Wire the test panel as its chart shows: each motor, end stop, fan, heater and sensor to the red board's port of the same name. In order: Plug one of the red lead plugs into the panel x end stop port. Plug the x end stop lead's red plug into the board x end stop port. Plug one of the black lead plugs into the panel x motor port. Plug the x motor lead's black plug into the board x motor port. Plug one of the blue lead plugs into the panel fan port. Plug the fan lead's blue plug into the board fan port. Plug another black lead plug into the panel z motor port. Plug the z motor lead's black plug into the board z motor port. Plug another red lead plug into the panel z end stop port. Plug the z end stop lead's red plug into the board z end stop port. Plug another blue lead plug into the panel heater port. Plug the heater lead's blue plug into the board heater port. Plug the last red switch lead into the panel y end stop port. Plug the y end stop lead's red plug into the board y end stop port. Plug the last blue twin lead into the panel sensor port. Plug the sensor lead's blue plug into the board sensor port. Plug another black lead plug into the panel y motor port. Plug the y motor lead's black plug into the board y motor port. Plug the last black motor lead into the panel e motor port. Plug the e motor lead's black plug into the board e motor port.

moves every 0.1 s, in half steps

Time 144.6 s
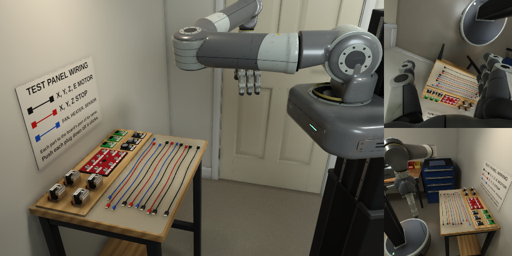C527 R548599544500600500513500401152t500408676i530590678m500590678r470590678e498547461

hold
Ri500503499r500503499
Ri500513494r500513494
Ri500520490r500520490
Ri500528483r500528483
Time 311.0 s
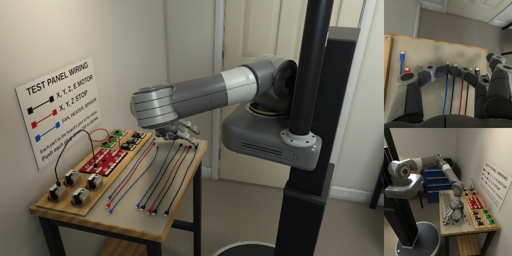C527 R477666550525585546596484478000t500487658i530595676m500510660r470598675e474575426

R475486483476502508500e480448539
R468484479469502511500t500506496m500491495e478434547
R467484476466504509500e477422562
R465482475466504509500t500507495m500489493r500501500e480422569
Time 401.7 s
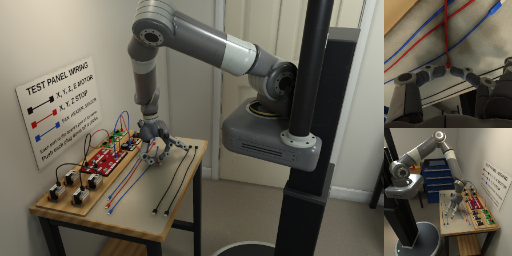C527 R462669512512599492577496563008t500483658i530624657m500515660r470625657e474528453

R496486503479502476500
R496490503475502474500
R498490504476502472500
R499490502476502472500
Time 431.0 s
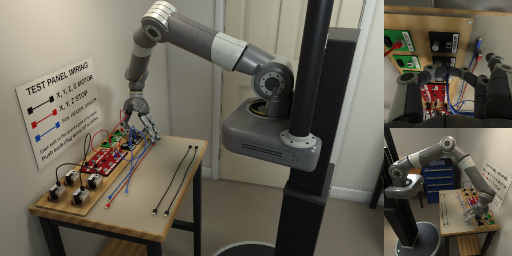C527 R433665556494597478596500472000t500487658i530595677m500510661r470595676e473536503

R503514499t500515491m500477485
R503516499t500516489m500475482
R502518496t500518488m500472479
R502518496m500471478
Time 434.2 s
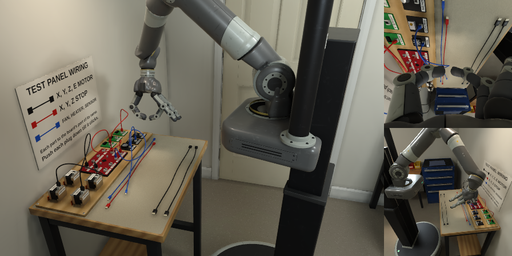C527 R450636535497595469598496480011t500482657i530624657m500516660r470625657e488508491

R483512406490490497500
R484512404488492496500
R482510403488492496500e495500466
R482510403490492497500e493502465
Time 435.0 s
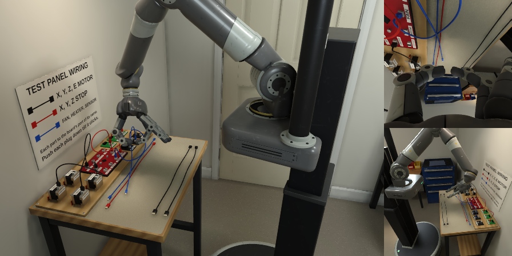C527 R442643493505589455599491494011t500482657i530624657m500516660r470625657e486508476

R485544416490490497500
R486556423490492497500
R487564428489494499500
R488566435491494500500
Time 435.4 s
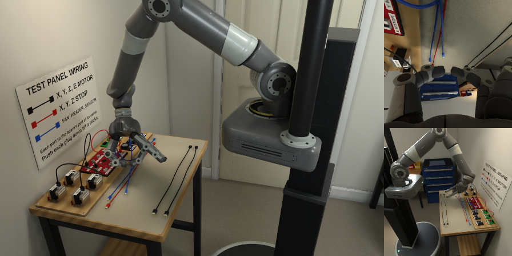C527 R439655476510586449599489501011t500482657i530624657m500516660r470625657e480516473

R492556446
R492542458
R496528473
R499518484
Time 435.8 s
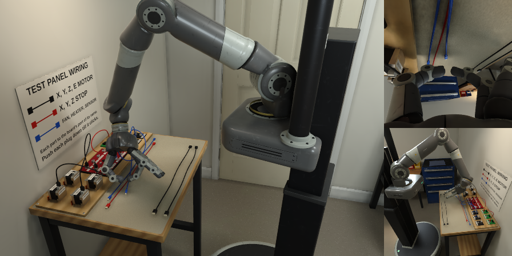C527 R438664468511585449599489502011t500482657i530624657m500516660r470625657e475523470

R499508493
hold
hold
hold
R499518502t500501500m500498499r500499500
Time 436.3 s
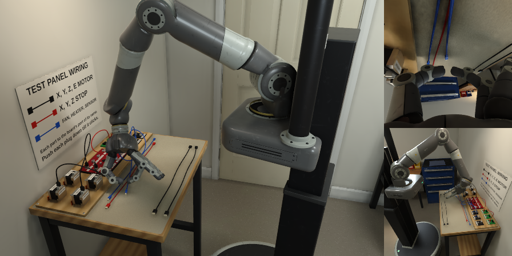C527 R438665467510585449599489502011t500482657i530624657m500516660r470625657e475523470

R500536504500502500500t500505497i500497502m500491495r500496503
R501538503t500502499i500499500m500497498r500499500
R499526502t500506497i500496503m500490495r500497503
R500518500t500500501i500502498m500500501r500502499
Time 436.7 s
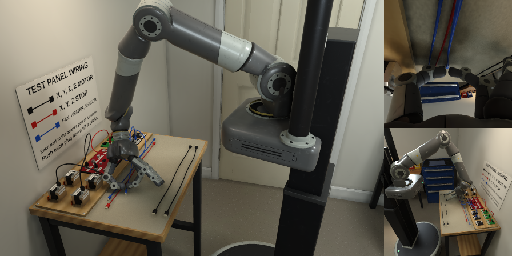C527 R438672468510585449599489501002t500485656i530622659m500510657r470622658e472529471

R500512500t500504499i500497503m500493498r500497503
Rt500498502i500503497m500506504r500502498
Ri500503498
Rt500498502m500507504
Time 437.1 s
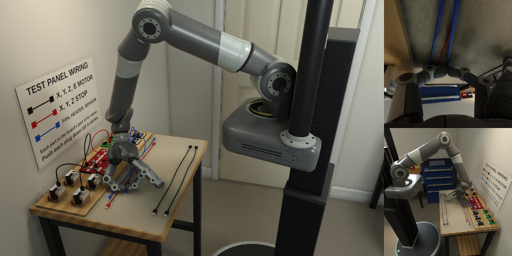C527 R438673468510585449599489501001t500486657i530623658m500509657r470623658e471530471

Rt500498502m500506504
Rm500505504
Rm500505503
R499504497m500503503
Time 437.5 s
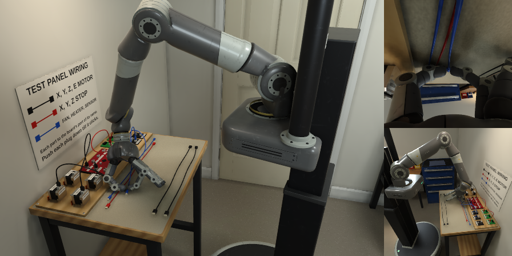C527 R438673468510585449599489501007t500485658i530625657m500515661r470624657e471530471

R500504500m500499500
Rm500498499
hold
hold
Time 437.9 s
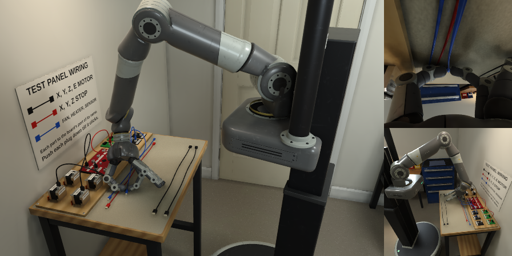C527 R438673468509585449599489501006t500485657i530625657m500515661r470624657e471530471

Rt500498502m500499499
hold
Rt500499502m500499500
R501504498t500504501m500495500
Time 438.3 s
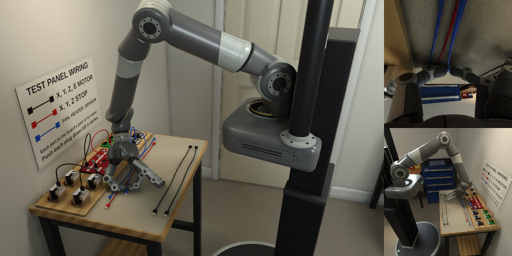C527 R438673468509585449599489501005t500485658i530625657m500514660r470624657e471530471

Rt500504500
Rt500504500m500495500
Rt500501499i500499501m500496498r500499501
Rt500502499i500496503m500495497r500495505
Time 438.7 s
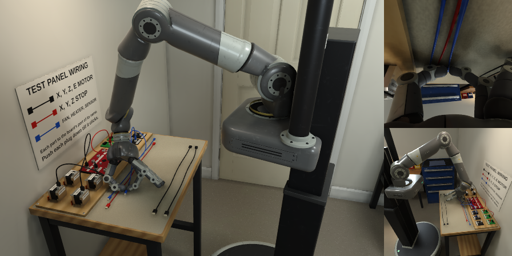C527 R437673468509585449599490500002t500487658i530625657m500512662r470624657e471530471

Ri500494505r500493506
Ri500495504r500493506
Ri500493506
Ri500493505r500495503
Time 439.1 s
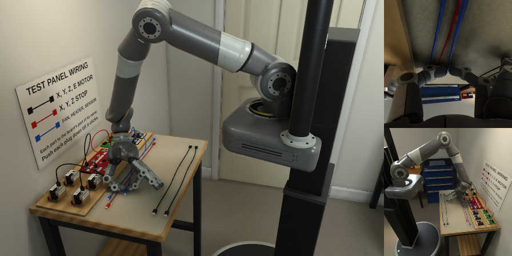C527 R437673468509585449599490500002t500486658i530619662m500512661r470617663e471530471

hold
Ri500497502r500496503
R501500498t500506497i500494504m500491495r500497502
R503492499t500510495i500492506m500485491r500495503
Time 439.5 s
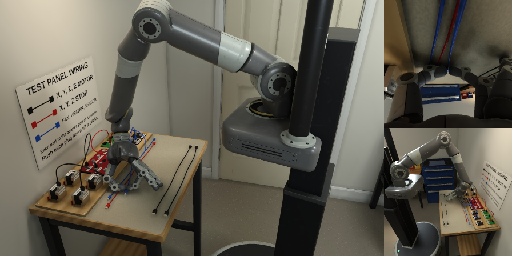C527 R437673468510585449599489501002t500486658i530617663m500512661r470613666e471530471

R503482499t500513492m500480487r500493505
R500472500t500511493i500492505m500483489r500492505
R500472500t500507496i500492505m500489494r500492505
R500480500t500506496i500492505m500491495r500493504
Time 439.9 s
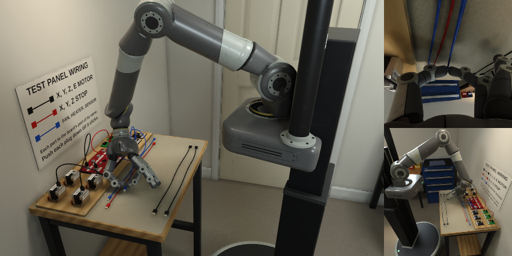C527 R438668468510585449599489500000t500487658i530607670m500510660r470604672e474526471

R500490500i500492505r500494503
R500496500i500494503
Rr500496501
Ri500498501r500496501
Ri500497501r500497501
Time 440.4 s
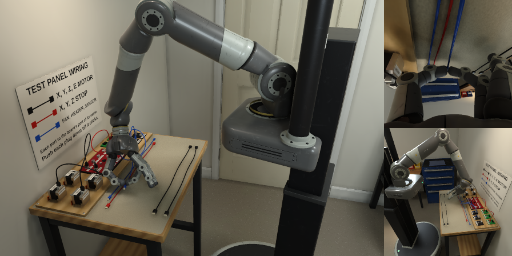C527 R438666468510585449599489501000t500487659i530598675m500510660r470596675e474525471

R499484506503500499500
R497460514507502499500
R497434523512504499500e532450476
R496416529516504499500e542440470
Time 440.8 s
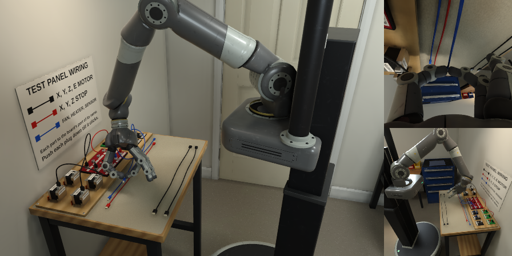C527 R437658471509588453599489498000t500487659i530595676m500510660r470595676e478518468

R494408533518504500500t500507496i500499500m500489494e550438472
R496406534517504498500t500508495m500487493
R493406535517504498500t500510494m500485491
R490410537519502498500t500511493m500484490
